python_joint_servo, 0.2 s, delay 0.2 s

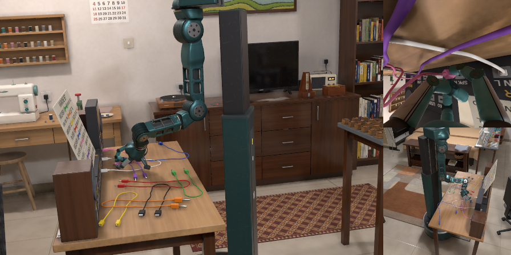R joints -41 -7 91 -41 -94 11, 433 56 31, 79 -13 -60, 47 75 47, 21, tips 0 30 106, 12 7 150, -11 6 149. Torso joints 767. Base. Camera -365 1795 628, 24 -94 -23, -97 -24 -5
arm.servo_j([-0.711, -0.125, 1.592, -0.718, -1.648, 0.200])
arm.gripper.move(0.021)
arm.move_thumb(0.000, 0.030, 0.106)
arm.move_index(0.012, 0.007, 0.150)
arm.move_middle(-0.011, 0.006, 0.149)
torso.move(0.767)
base.move(0.000, 0.000, 0.000)

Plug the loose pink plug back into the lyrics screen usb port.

arm.servo_j([-0.716, -0.129, 1.563, -0.745, -1.608, 0.210])
arm.gripper.move(0.005)
arm.move_thumb(0.000, 0.029, 0.107)
arm.move_index(-0.006, -0.003, 0.139)
arm.move_middle(0.007, -0.003, 0.138)
